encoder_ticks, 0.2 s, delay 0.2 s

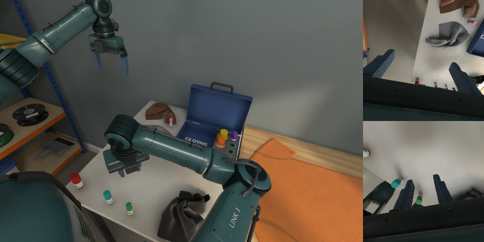R joints 75 19 -75 123 74 -98 50, 335 10 124, 14 16 -98, 75 -66 0, 39. L joints 103 21 -71 44 82 -115 24, 595 229 309, 0 0 -100, 0 -100 0, 110. Torso joints 363. Base. Camera 78 -235 605, 73 24 -64, 35 -93 5
2903,2261,1196,3443,2884,927,2621,39,3223,2284,1236,2553,2980,738,2320,110,363,0,0,2048

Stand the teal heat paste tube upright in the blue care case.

2897,2145,1155,3464,2868,922,2655,39,3223,2284,1236,2552,2980,738,2319,110,363,0,0,2048
